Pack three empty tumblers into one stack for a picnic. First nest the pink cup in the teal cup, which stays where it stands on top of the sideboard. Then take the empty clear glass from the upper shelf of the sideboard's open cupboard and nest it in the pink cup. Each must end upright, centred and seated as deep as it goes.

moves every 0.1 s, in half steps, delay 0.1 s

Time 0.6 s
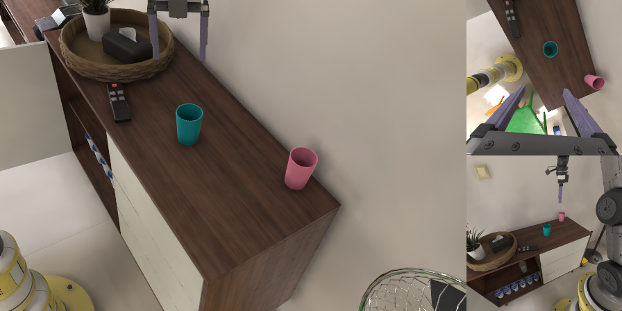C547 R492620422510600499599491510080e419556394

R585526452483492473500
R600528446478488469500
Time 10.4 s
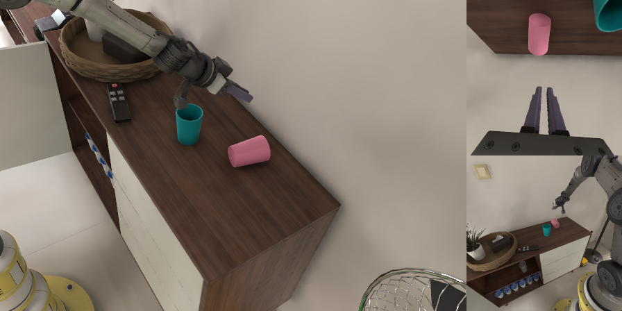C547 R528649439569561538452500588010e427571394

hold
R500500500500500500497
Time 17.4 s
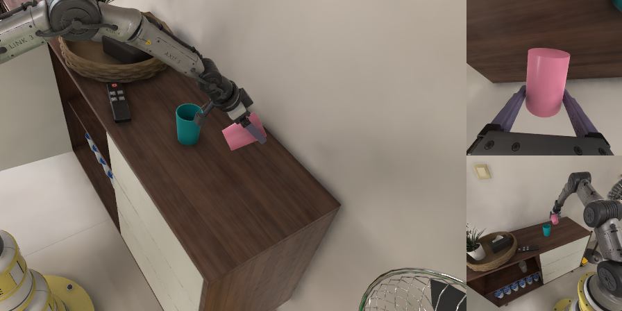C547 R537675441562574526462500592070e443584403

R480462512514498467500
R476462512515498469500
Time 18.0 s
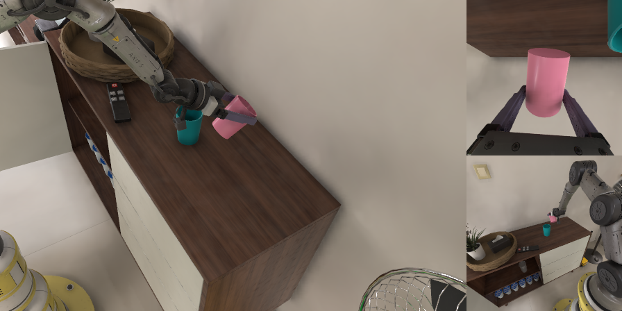C547 R528663445583542537459500591070e436578403

R456466514515494469500e485512505
R454468514516494467500
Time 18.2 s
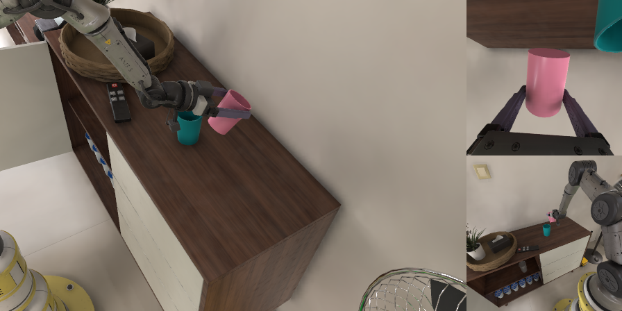C547 R522659447587527542456500590070e434579403

R452468515516494467500
R450468515515494469500
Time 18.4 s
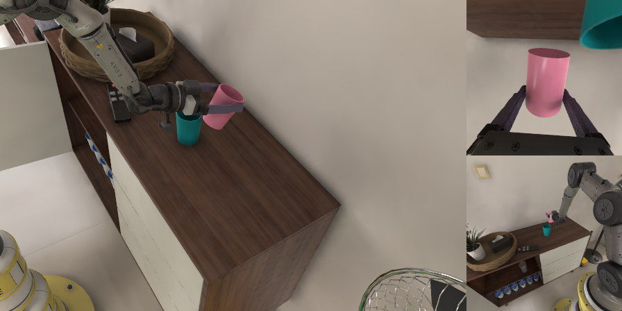C547 R518656448588516545454500589070e433581405

R450468515515494471500
R448470515517492469500
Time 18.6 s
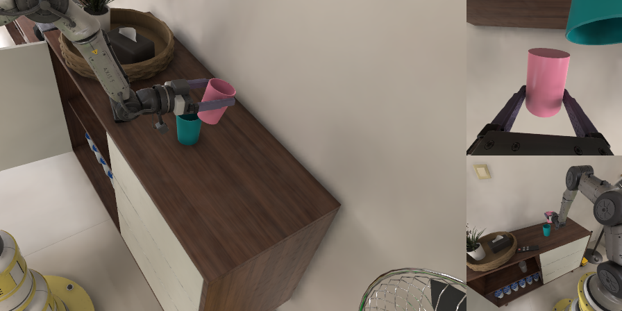C547 R512653449588504547453500588070e433583407

R446480514517492471500
R446492514515492473500
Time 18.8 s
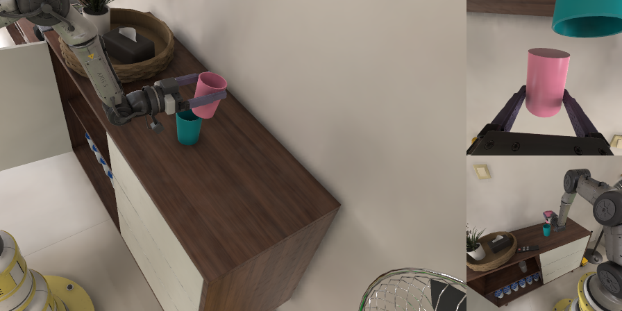C547 R505649451586488550449500586070e433587409

R453508512511494480500
R463520511506494489500
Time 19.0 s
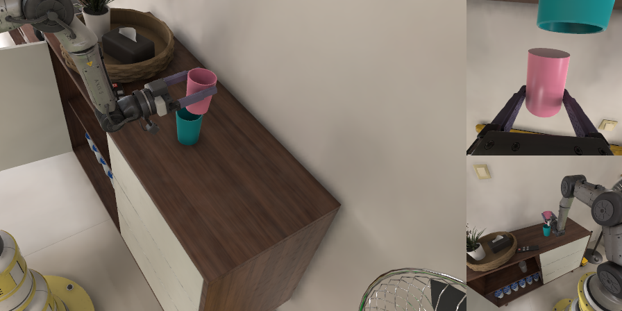C547 R499650452583479552447500585070e433592411

R479518506503496495500
R492508501502498498500
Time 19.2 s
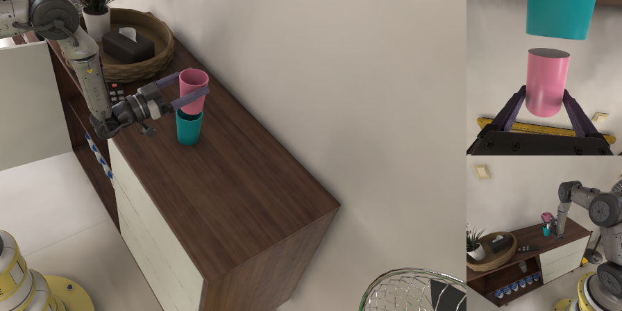C547 R497652453582476553446500584070e434595412

hold
hold
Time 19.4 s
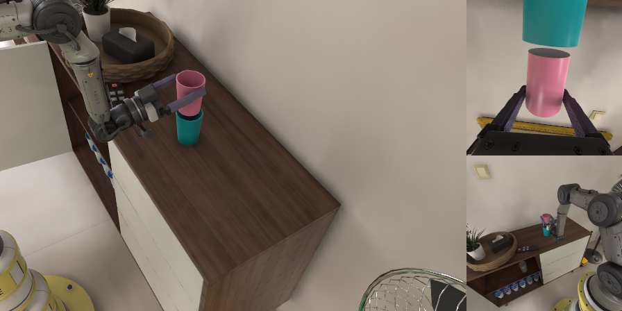C547 R496652453581476553445500584070e434596413

R502504500
R502506500
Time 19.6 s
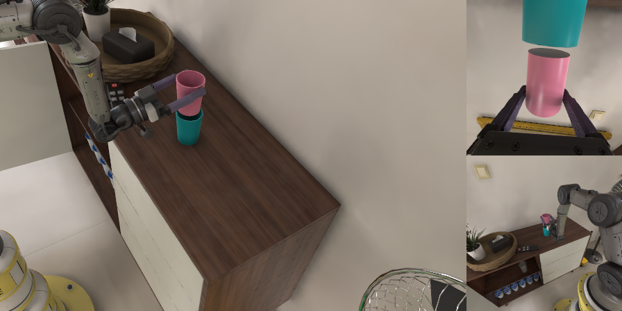C547 R496652453581476553445500584070e434596413

R502508502
R502510502
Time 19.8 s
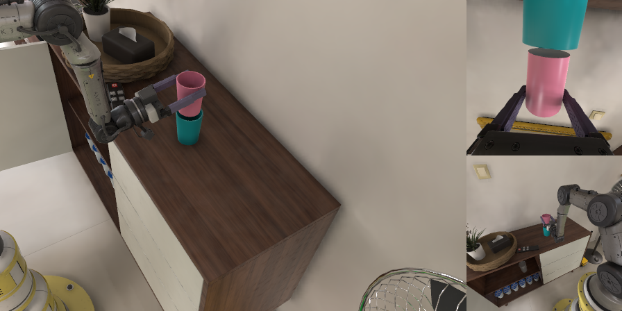C547 R497654453581476553446500584070e434597413

R500514500
R500520500
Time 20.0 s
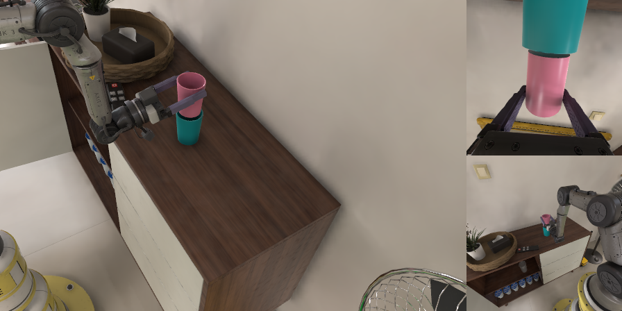C547 R497655453581476553446500584070e435598413

R500524500
R500524500
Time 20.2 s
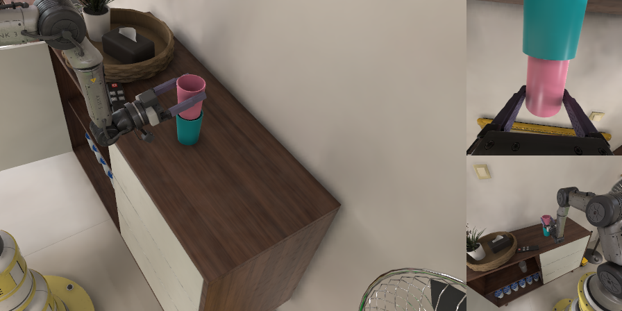C547 R497657453581476553446500584070e436601414

R500524500
R500522500
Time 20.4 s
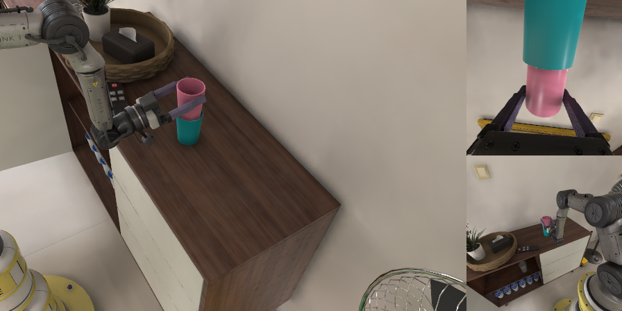C547 R497660453581476553446500584070e436603414

R500520500
R500518500
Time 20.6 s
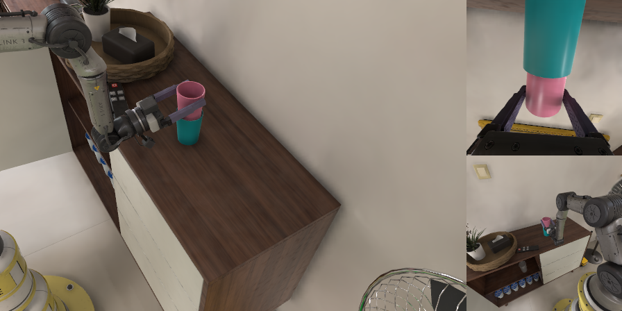C547 R497662453581476553446500584070e437606415

R500514500
R500512500
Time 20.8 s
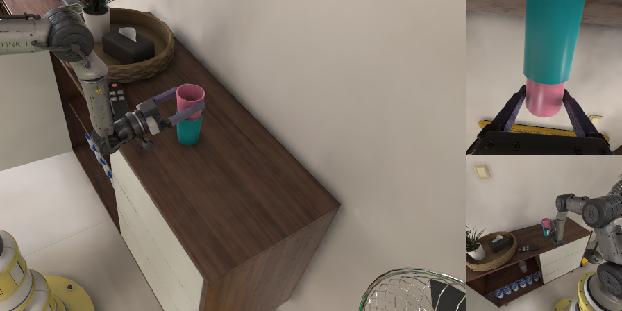C547 R497664453581476553446500584070e437607415

R500508500
R500512500
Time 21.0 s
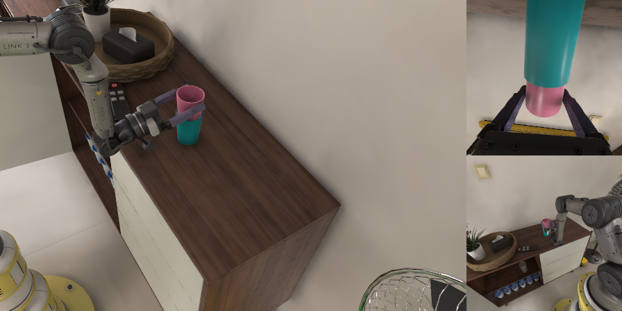C547 R497664453581475553446500584070e438608415

hold
hold
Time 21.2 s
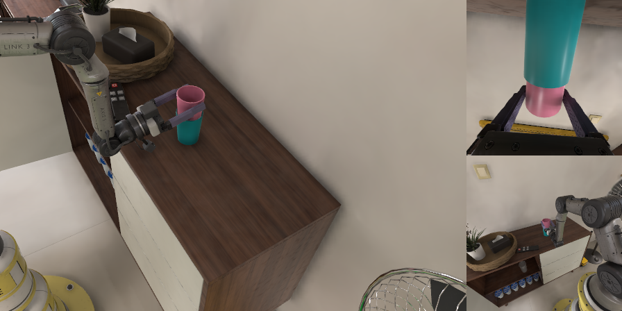C547 R497664454581474553446500584070e438608415

R500500500500500500500
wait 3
R500500500500500500510
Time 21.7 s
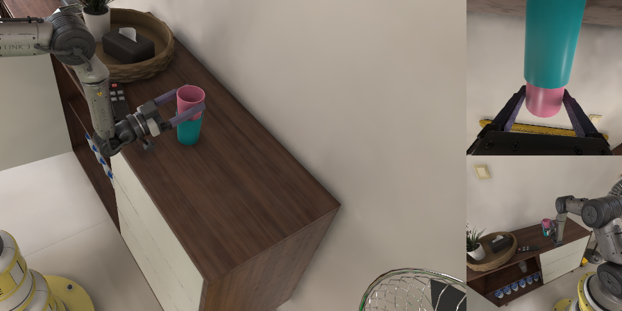C547 R497664454581474553446500584070e438608415

hold
hold
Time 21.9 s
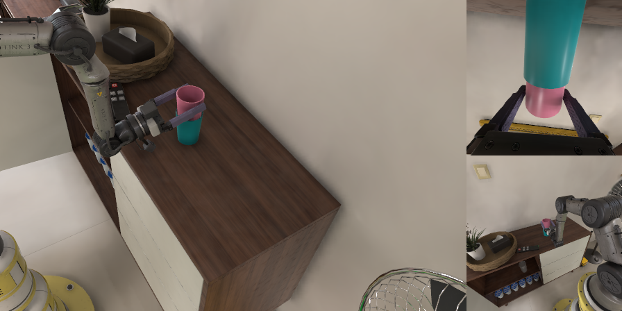C547 R497664454581474553446500584080e438608415

hold
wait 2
R486502490495500509500
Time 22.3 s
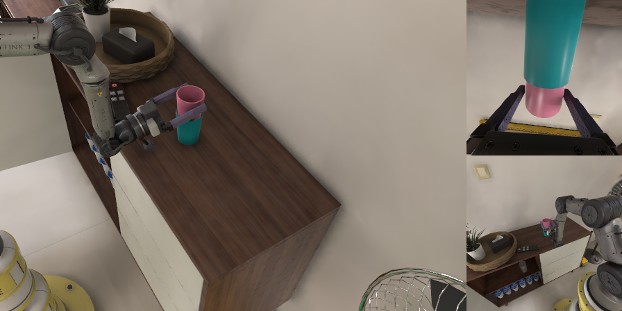C547 R497664454581474553446500584080e438608415

R470502481491500516500
R454494472486500523500
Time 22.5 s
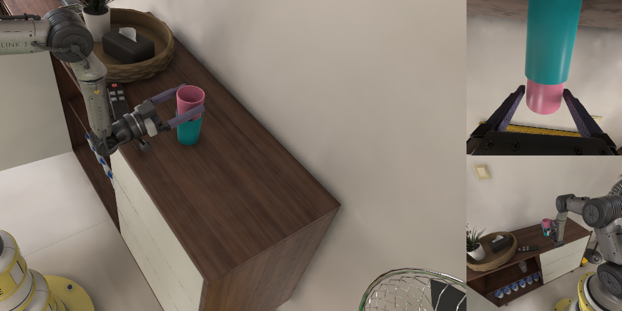C547 R494664451582481553446500584080e436604414

R441488466483500527500
R429488468481498528500
